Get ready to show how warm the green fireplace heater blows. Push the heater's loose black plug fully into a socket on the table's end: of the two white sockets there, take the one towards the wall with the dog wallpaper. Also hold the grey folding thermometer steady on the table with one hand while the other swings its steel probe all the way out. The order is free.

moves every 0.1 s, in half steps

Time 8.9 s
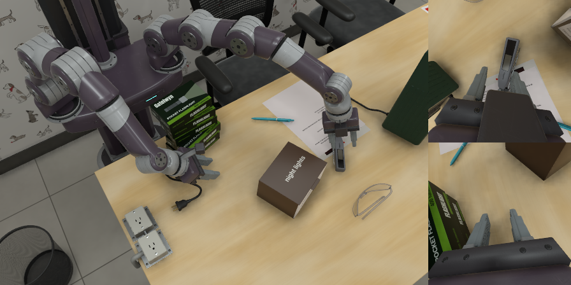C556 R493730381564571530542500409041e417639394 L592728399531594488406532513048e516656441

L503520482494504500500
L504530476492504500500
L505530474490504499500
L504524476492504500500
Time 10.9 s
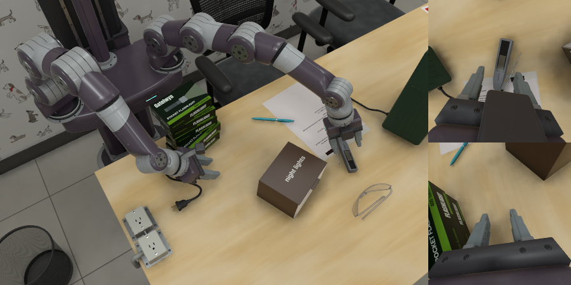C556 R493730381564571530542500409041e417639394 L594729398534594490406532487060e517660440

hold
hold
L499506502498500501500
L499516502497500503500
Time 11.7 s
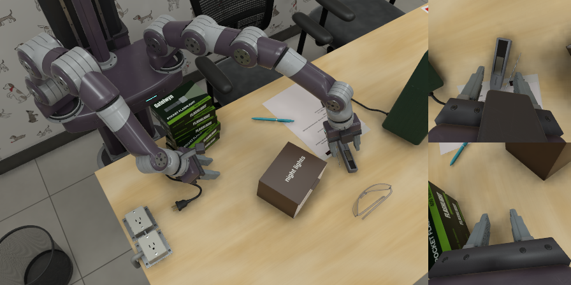C556 R493730381564571530542500409041e417639394 L594735398530594487405529487060e519665440

L496510501
L496506501
hold
hold
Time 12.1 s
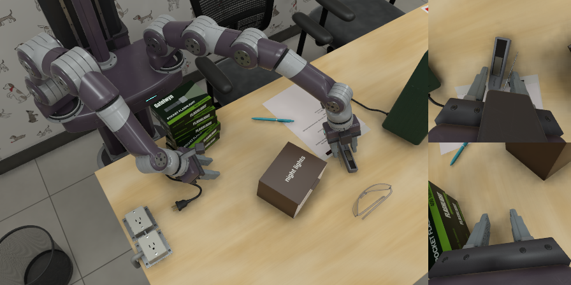C556 R493730381564571530542500409041e417640394 L594737398530595487405528488047e519666440

L498504501500500500483
hold
hold
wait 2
L498500499
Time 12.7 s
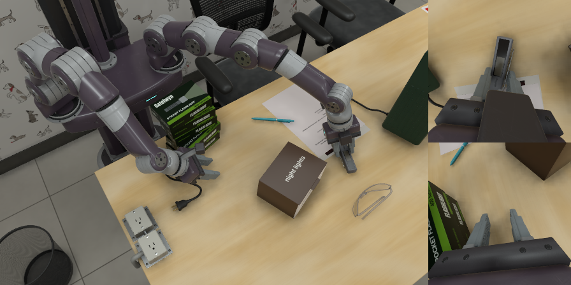C556 R493730381564571529542500409041e417640394 L594737398529595487405528488034e519666440

hold
hold
L485486510498504499500
L471474523501510498500
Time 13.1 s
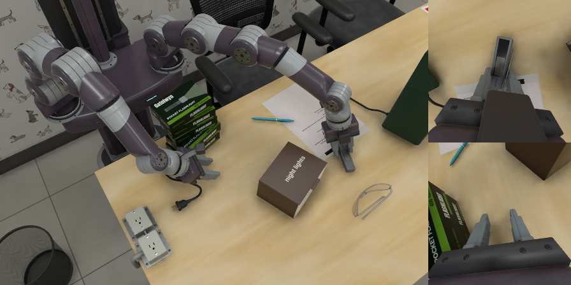C556 R493731381564571530542500409041e417640394 L593736399529595486405528489034e519664441

L450470540501518498500
L430478549500522500500
L421484553500524500500
L420488550502526501500
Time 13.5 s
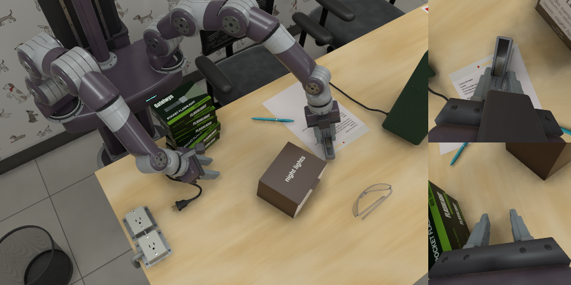C556 R493730381564571530542500409041e417640394 L579732409528594481405530505034e511644448

L417490545501530502500
L414492541501532502500
L411494536502532501500
L409494529502534501500
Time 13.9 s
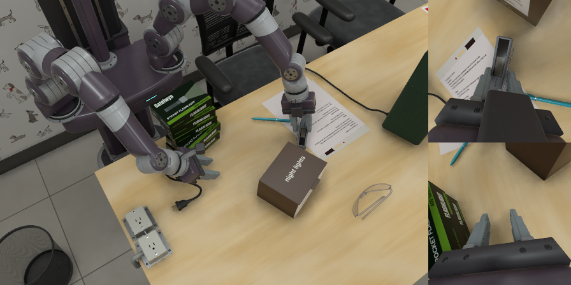C556 R493730381564571530542500409041e417640394 L561731417524594476408530526034e502632455

L408496518501536502500
L408496510501536502500
L409498498499536502500
L410498488499538502500
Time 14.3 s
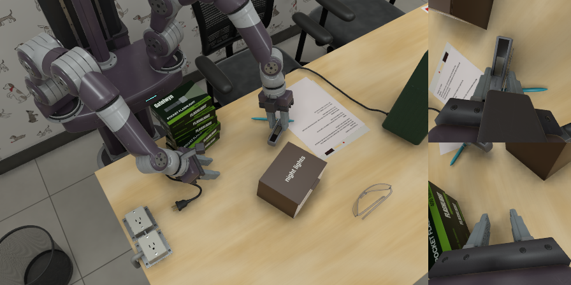C556 R493730381564571530542500409041e417640394 L543731419516594471418529549034e493626458

L412500474500538500500
L415500464500538500500
L418502452499538502500
L422502443499536502500
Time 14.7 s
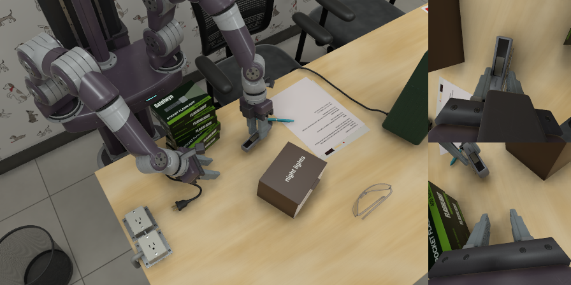C556 R493730381564571530542500409041e417640394 L525732411508595469434529569034e485624457

L426504436499534502500
L432506429500534500500
L440508432500530500500
L451508437498526501500
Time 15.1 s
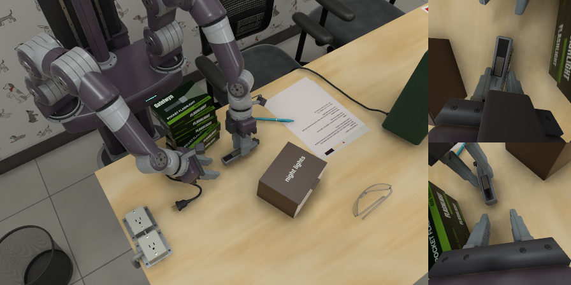C556 R493730381564571529542500409041e417640394 L512734398502595469450528582034e481625450

L464508451498518501500
L475508462498514501500
L483510472500510500500
L485510479500506500500
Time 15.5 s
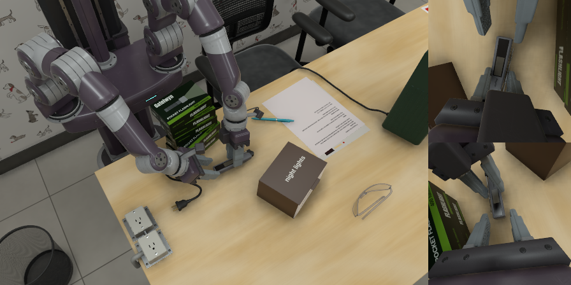C556 R493730381564571529542500409041e417640394 L508737391498595468458528586034e481628445

L491504487
L497502495498502499512
hold
hold
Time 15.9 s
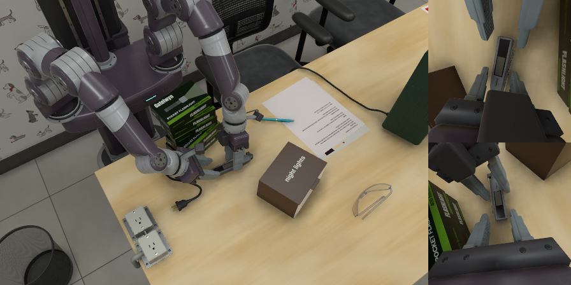C556 R493730381564571530542500409041e417640394 L507736389498594467459529587045e481629444

hold
L497504503502500501521
L496502501506500500500
L493506502513500499500
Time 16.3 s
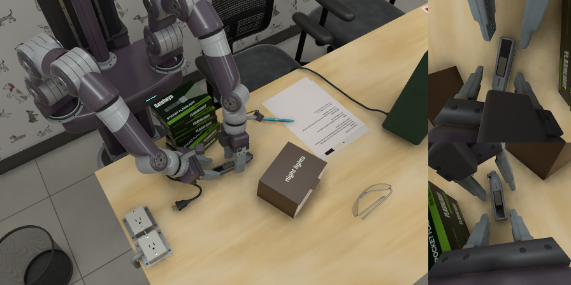C556 R493731381564571530542500409041e417640394 L508736388499595470460527587065e481628443

L495502496519498499500
L499498489522498496500
L502492486522498494500
L501492488520498495500
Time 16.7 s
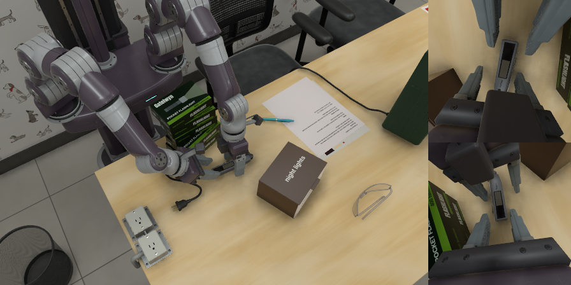C556 R493730381564571529542500409041e417640394 L508736386502599485459515590066e480629438

L503492490516498496500
L502494494510498494500
L501496498505500497500
hold
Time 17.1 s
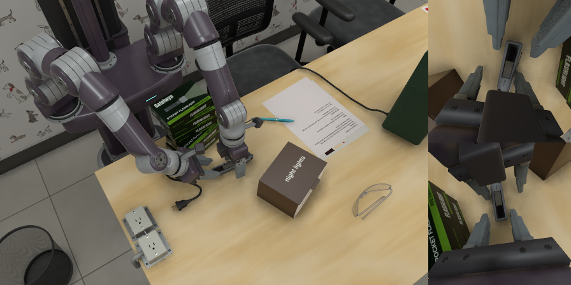C556 R493730381564571529542500409041e417640394 L508735385504600492459509591066e479630435

L500498500500500500500
hold
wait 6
R501500502
R505502504
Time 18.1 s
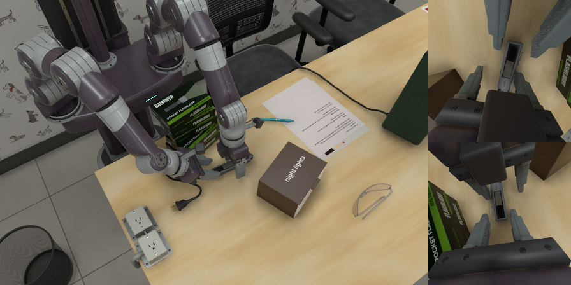C556 R493731381564571530542500409041e418640394 L508735385504600492459509591066e480630434

R507502504
R507504504500498500500
R505506504
R503508503
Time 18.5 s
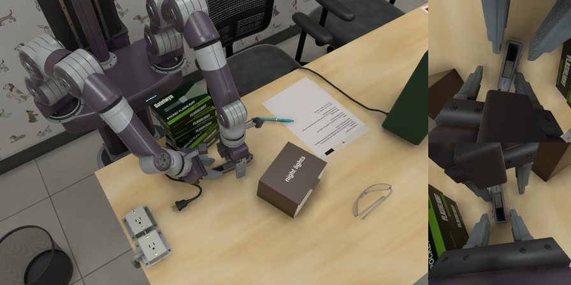C556 R495732382564571530543500410041e419641394 L508735385504600492459509591066e480630434

R501508502
R499510502
R499510502
R499510502
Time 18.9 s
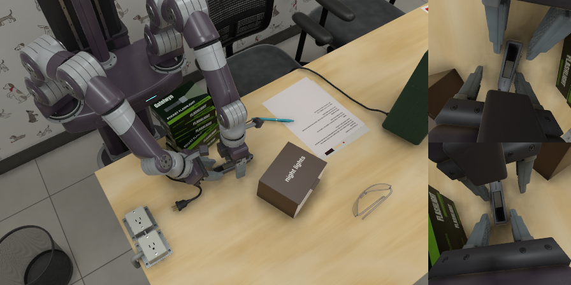C556 R495734382564571530543500410041e420643393 L508735385504600492459509591066e480630434

R500510500
R498510499
R498508499
R498498501
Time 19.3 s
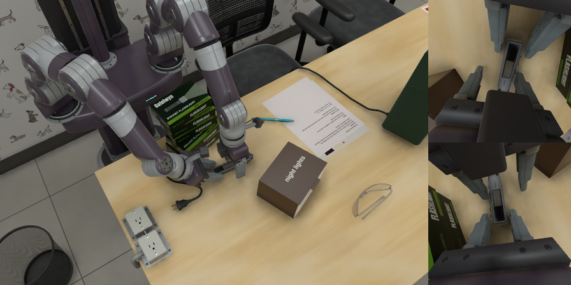C556 R495736382564571530543500410041e420644393 L508735385504600492459509591066e480630434

hold
hold
R500498500
hold
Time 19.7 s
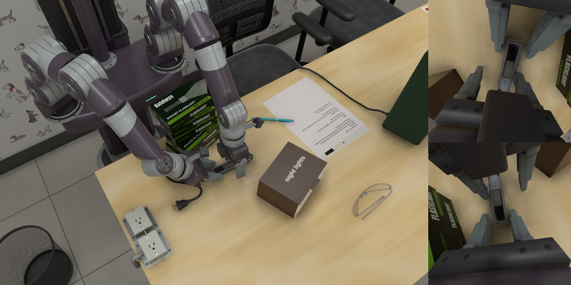C556 R495736382564571530543500410041e420644393 L508735385504600492459509591066e480630434

hold
hold
hold
R498496501500500500460
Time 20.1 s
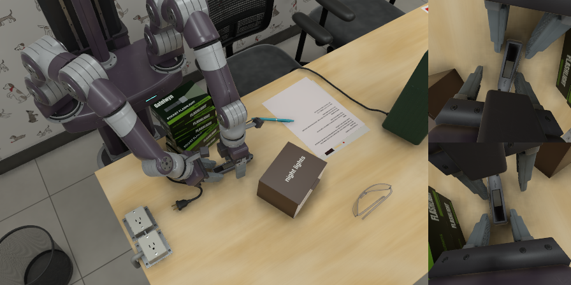C556 R495736382564571530543500409041e420644393 L508735385504600492459509591066e480630434

hold
hold
hold
hold
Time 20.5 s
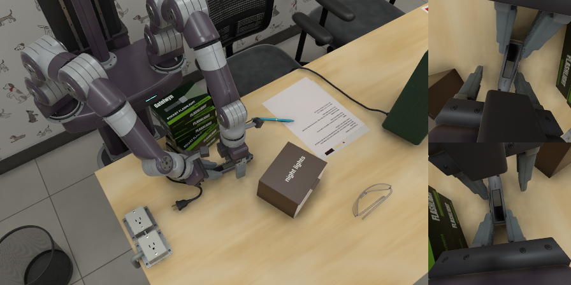C556 R495736382563571530543500409026e420644393 L508735385504600492459509591066e480630434

hold
hold
R500500500
hold
hold
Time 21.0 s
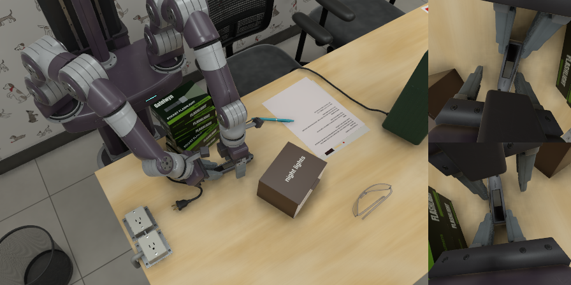C556 R495736382564571530543500409026e421644393 L508735385504600492459509591066e480630434

hold
L501500498
R498498501 L504502495
L504506495501500502500
L501510498
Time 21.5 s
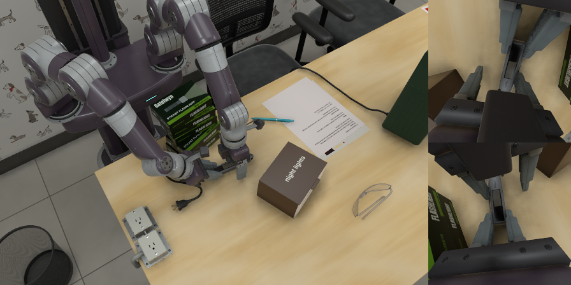C556 R495736382564571530542500409026e420644393 L509736384504600492459509591066e480631433

L497508503500500500500
L496504505
L494504513
L495504519
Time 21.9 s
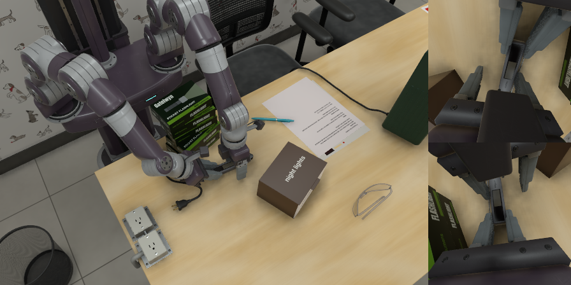C556 R495736382564571530543500410026e420644393 L509736385504600492459509591066e480631434

L493504527
L492504529
L493504531
L493504531
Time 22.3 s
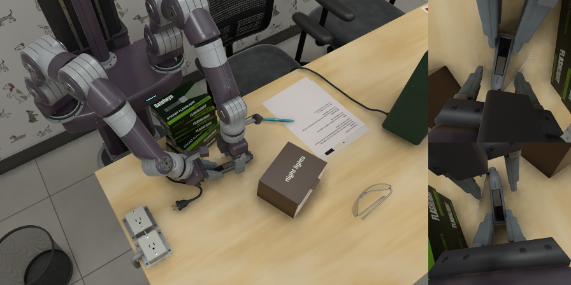C556 R495736382564571530543500410026e420644393 L508736390503600492459509591066e480629437

L495504519
L495504509
hold
hold
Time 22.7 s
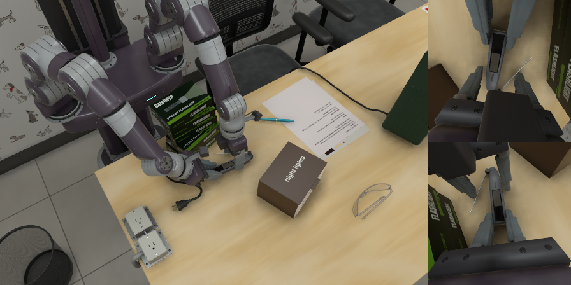C556 R495736382564571530543500410026e420644393 L508736393504600492459509591066e480628438

hold
L497496503
L498490499
L500488484495500496500
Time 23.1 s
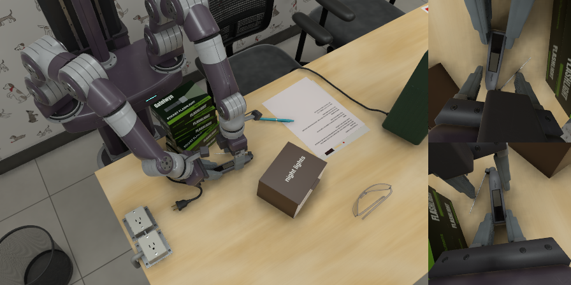C556 R495736382564571530543500410026e420644393 L507736393503600492459509591066e479628438

L500488469491500495500
L498494462491500495500
L499500466493500496500
L499508481
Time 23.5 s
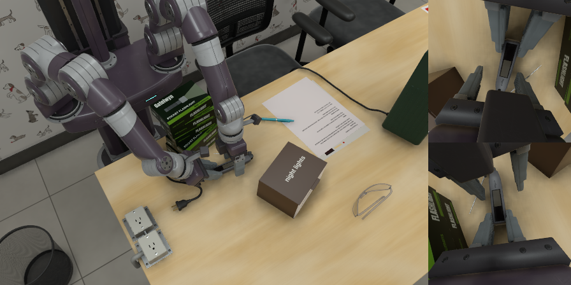C556 R495736382564571530542500409026e420644393 L508735386506599487459515590066e478629436

L501514496
L513510514498500499500
L528502526496500499500
L538498533496500499500
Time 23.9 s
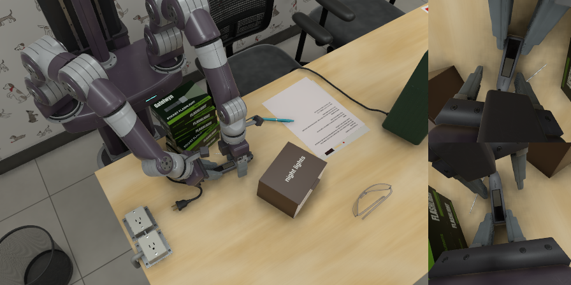C556 R495736382564571530542500409026e420644393 L511737387507599485459516590066e480630437

L546498536497500497500
L549496534495498496500
L550496530495500496496
L551496526495500496500
